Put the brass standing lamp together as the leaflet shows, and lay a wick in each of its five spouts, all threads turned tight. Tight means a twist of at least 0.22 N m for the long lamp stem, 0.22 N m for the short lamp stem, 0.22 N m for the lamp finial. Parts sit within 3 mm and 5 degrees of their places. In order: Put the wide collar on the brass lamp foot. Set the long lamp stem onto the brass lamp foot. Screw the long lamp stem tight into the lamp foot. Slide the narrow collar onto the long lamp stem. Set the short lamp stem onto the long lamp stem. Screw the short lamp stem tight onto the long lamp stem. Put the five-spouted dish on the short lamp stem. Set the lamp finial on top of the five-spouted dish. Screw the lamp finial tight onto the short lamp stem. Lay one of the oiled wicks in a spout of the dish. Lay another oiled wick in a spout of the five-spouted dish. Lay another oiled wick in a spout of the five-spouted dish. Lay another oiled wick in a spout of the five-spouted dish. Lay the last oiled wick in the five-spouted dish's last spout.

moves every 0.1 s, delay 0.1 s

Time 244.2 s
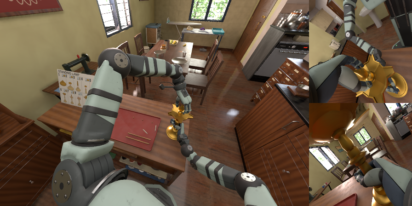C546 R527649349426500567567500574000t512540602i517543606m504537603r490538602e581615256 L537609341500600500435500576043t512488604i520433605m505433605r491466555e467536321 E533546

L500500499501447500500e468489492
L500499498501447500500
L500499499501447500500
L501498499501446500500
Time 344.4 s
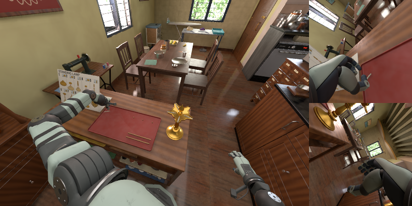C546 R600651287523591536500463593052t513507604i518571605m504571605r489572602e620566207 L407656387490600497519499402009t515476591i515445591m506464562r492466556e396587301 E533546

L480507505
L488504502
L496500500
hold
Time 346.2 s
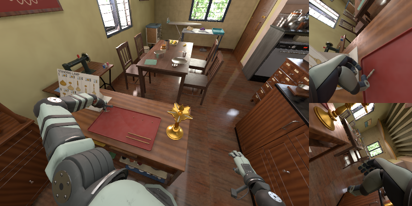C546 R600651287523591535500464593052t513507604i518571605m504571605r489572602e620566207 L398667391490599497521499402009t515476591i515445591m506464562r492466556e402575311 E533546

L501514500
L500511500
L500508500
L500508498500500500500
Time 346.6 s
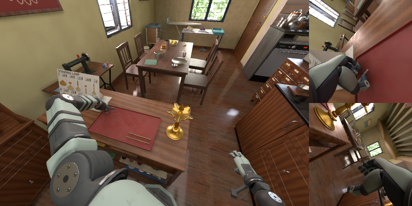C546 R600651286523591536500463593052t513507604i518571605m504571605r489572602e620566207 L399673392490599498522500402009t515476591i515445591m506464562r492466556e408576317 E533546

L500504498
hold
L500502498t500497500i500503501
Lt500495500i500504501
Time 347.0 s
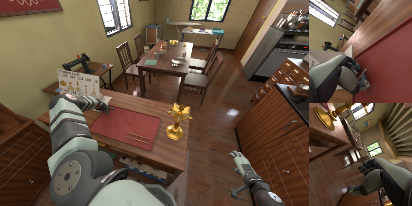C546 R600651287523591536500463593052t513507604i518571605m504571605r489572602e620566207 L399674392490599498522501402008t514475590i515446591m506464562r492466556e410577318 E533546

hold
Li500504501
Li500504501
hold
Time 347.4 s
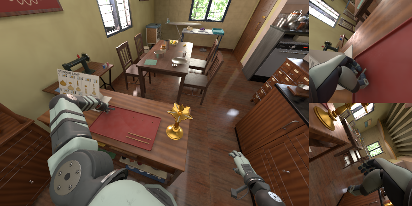C546 R600651287523591536500463593052t513507604i518571605m504571605r489572602e620566207 L399674392490599498522501402001t514471590i515450591m506464562r492466556e410577318 E533546

Lt500498500i500504501
Lt500497500i500504501
Lt500497500
Lt500501500i500499501
Lt500499499i500501499r500500499
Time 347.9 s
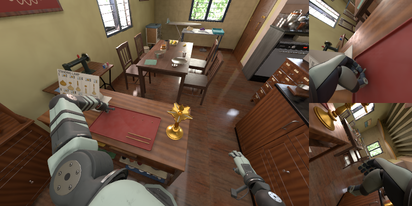C546 R600651287523591536500463593052t513507604i518571605m504571605r489572602e620566207 L399674393490599499522501402000t514469590i516455591m506464562r492466556e410577318 E533546

Lt501497498i501503498m500500497r500500497
L499501496
L500498496
L500495497t500497499i500503500m500500497r500500498
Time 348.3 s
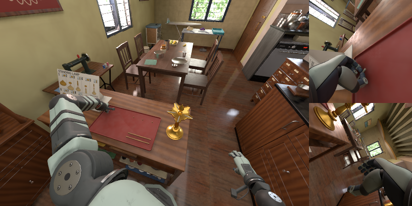C546 R600651287523591536500463593052t513507604i518571605m504571605r489572602e620566207 L399674392490599498522500402000t515469590i516455590m506464560r492466553e409577318 E533546

L500492498r500500498
L499489498i500503499m500500497r500500498
L500486498
L500484499t501496499i501504498m500500498r500499498
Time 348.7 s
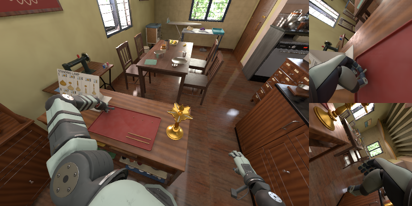C546 R600651286523591536500464593052t513507604i518571605m504571605r489572602e620566207 L399672392490599498522500402000t514468590i516455591m506463557r492466551e408576316 E533546

L501482499t500498500i500502499m500499499
L501485498
Lm500500501r500500501
hold
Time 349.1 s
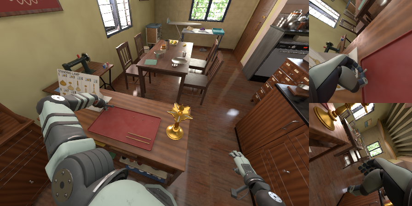C546 R600651287523591536500463593052t513507604i518571605m504571605r489572602e620566207 L399665392490599498522500402000t514468590i516455592m506463555r492465549e404574312 E533546

hold
L500498499
L503493499500501500500
L509484500500503499500
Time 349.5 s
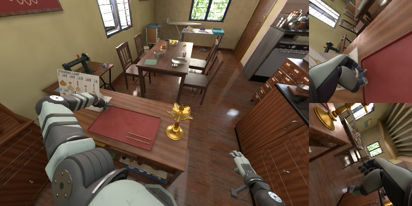C546 R600651287523591536500464593052t513507604i518571605m504571605r489572602e620566207 L399665392490599498522500402000t514468590i516455592m506463556r492465550e404574312 E533546

L523477501500509499500e490503490
L541475502500516499500
L553476502500521498500
L557476502500523498500
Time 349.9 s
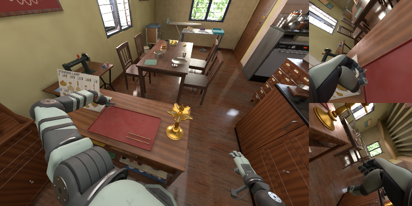C546 R600651287523591536500463593052t513507604i518571605m504571605r489572602e620566207 L412657393491600499505500400000t514468590i516455592m506463556r492465550e401574309 E533546

L558475499500525498500
L558474496499527497500
L557474493499528497500
L556474490499529497500
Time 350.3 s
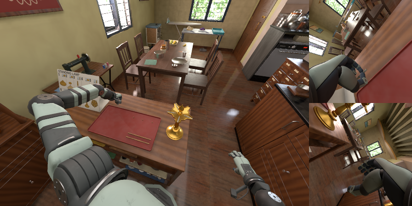C546 R600651287523591536500464593052t513507604i518571605m504571605r489572602e620566207 L433648393493600502473500404000t514468590i516455592m506463556r492465550e403569311 E533546

L556474488498530497500
L555473488498530497500
L555473487498530497500
L554472487498530497500i501503498m500500501
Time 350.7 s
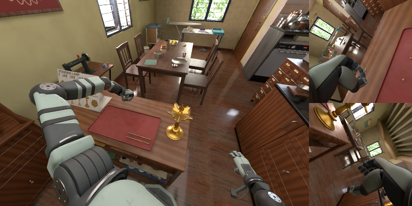C546 R600651287523591536500463593052t513507604i518571605m504571605r489572602e620566207 L457637389497600502435499424000t514468590i516455592m506463556r492465550e409560315 E533546

L553471486497530498500
L553470487497529498500
L555470486497529498500
L555471486498528499500t501498499
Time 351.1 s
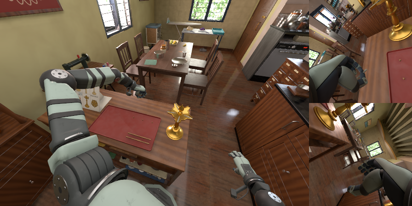C546 R600651286523591536500463593052t513507604i518571605m504571605r489572602e620566207 L483624383500600498406500465000t514468590i516455592m506463557r492465550e426549322 E533546

L555473485498528499500
L555474484497529499500
L555476482497529500500
L556477480498529500500
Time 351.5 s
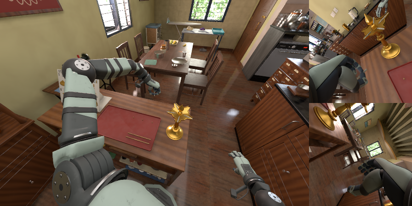C546 R600651286523591536500463593052t513507604i518571605m504571605r489572602e619566207 L503614377500600495400500501000t515468590i516455591m506463557r492465550e440545325 E533546

L555481476498530500500
L554484472497531500500
L552489467497531501500
L550494463498532501500
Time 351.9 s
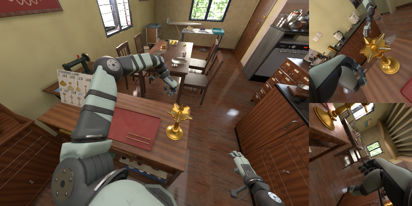C546 R599651286523591536500463593052t513507604i518571605m504571605r489572602e619566207 L530606366495600492413500549000t515468590i516455591m506463557r492465550e469546327 E533546

L544499462499530501500
L536504463499527501500
L522511472499519501500
L507518484499509500500
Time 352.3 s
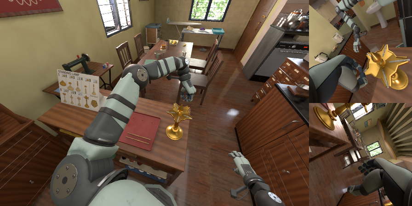C546 R599651286523591536500463593052t513507604i518571605m504571605r489572602e619566207 L547606351490599493441500581000t515468590i516455591m506463557r492465550e487552324 E533546

L497516494
L495509498
hold
hold
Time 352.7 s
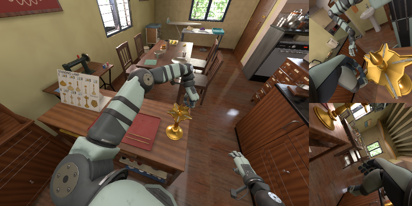C546 R599651286523591536500463593052t513507604i518571605m504571605r489572602e619566207 L548612348490599493444500583000t515468590i516455591m506463557r492465550e487553324 E533546

hold
hold
hold
L496500501
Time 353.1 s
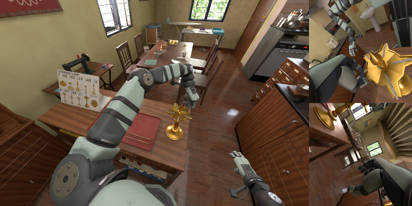C546 R599651286523591536500463593052t513507604i518571605m504571605r489572602e619566207 L548612348490599493444500583000t515468590i516455591m506463557r492465550e486553324 E533546

hold
hold
hold
L497505497500499500500
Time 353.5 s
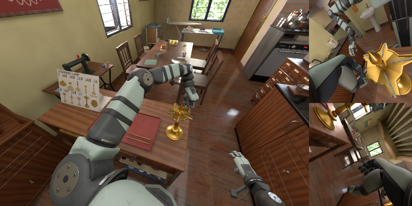C546 R599651286523591536500463593052t513507604i518571605m504571605r489572602e619566207 L547612349490599493444500583000t515468590i516455591m506463557r492465550e487553324 E533546

L496510496500498500500
L495511496500498500500
L496509497500498500500
L496507497
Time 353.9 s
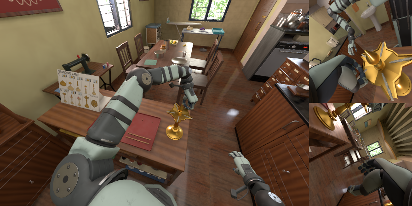C546 R599651286523591536500463593052t513507604i518571605m504571605r489572602e619566207 L547615348490599493442500582000t515468590i516455591m506463557r492465550e485553325 E533546

L497507497
L497506498
L496506498
hold
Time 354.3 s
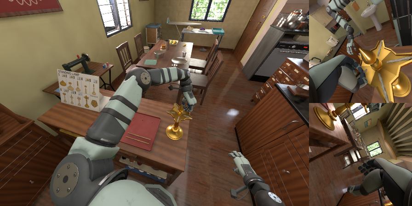C546 R599651286523591536500463593052t513507604i518571605m504571605r489572602e619566207 L546619347490599492441500581000t515468590i516455591m506463557r492465550e484553325 E533546

L497503499t500499500i500502499
Li500501500
Lt500501500i500499500
L499502500
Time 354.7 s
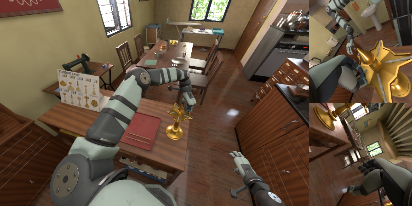C546 R599651287523591536500463593052t513507604i518571605m504571605r489572602e619566207 L546619347490599492441500581000t515469591i516456591m506463557r492465550e484553326 E533546

Lt500501500i500498500
Lt500501500
Lt500503500i499495501
Lt500508500i499489501m500500502r500500502
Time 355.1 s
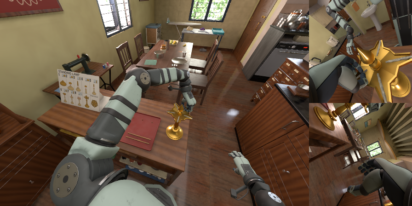C546 R599651286523591536500463593052t513507604i518571605m504571605r489572602e619566207 L546619347490599492441500581000t515470591i516455590m506463557r492465550e484553326 E533546

Lt500510500i498487501m500500503r500501503
L499501499501500500500t499509500i497487501m500500504r500501504
Lt499507500
Lt499502501i499496502m499500503r500500502
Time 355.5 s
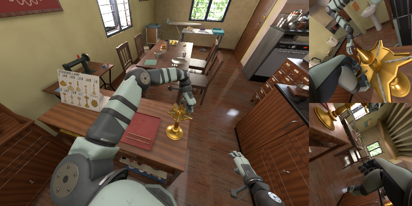C546 R599651287523591536500463593052t513507604i518571605m504571605r489572602e619566207 L546619347490599493441500581012t515479590i515444590m506463560r492466554e484553326 E533546

L500500499t499500500i500498501
Lt499497500i500502501m500500499r500500499
L500500499t499496499i500503500m500500497r500500497
hold
